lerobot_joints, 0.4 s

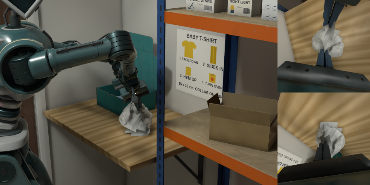R joints 104 11 -126 94 -98 32 -1, 503 46 132, 31 37 -88, -95 4 -32, 2. L joints 64 43 -73 106 62 -74 -34, 500 137 132, 31 -20 -93, -94 5 -33, 2. Torso joints 436. Base. Camera 53 -1578 754, 25 92 -31, 96 -27 -1
{"right_j1.pos": 103.8, "right_j2.pos": 10.8, "right_j3.pos": -125.6, "right_j4.pos": 93.6, "right_j5.pos": -98.3, "right_j6.pos": 32.4, "right_j7.pos": -0.8, "right_grip.pos": 2, "left_j1.pos": 63.8, "left_j2.pos": 43.4, "left_j3.pos": -72.9, "left_j4.pos": 106.4, "left_j5.pos": 61.7, "left_j6.pos": -74.3, "left_j7.pos": -34.0, "left_grip.pos": 2, "t1.pos": 435.9, "forward.pos": 0.0, "left.pos": 0.0, "turn_left.pos": 0.0}

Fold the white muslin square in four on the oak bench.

{"right_j1.pos": 104.5, "right_j2.pos": 10.9, "right_j3.pos": -125.1, "right_j4.pos": 93.4, "right_j5.pos": -98.2, "right_j6.pos": 32.8, "right_j7.pos": -1.4, "right_grip.pos": 2, "left_j1.pos": 64.5, "left_j2.pos": 43.5, "left_j3.pos": -72.4, "left_j4.pos": 106.5, "left_j5.pos": 61.7, "left_j6.pos": -74.5, "left_j7.pos": -34.2, "left_grip.pos": 2, "t1.pos": 436.0, "forward.pos": -0.1, "left.pos": -0.1, "turn_left.pos": 0.0}
